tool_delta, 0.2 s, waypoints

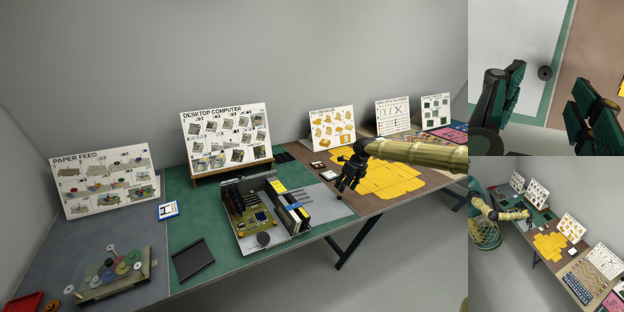R 553 625 622, 0 100 1, 97 0 26, 55. Base. Head -10 35. Camera 727, 0 58 82, 100 1 0

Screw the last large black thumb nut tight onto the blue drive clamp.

R500499502500500499500 B500500500 E501500
